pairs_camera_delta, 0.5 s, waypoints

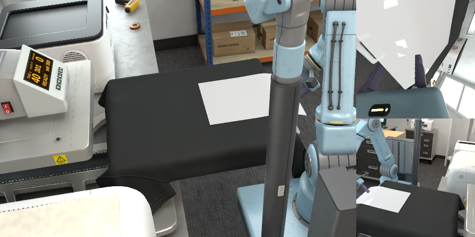R 321 -98 1355, -70 60 38, -70 -48 -53, 66. Camera 848, -9 -76 -65

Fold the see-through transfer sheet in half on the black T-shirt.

position x=-6 y=+4 z=+2 rotation rx=-0.9 ry=-3.1 rz=+3.7
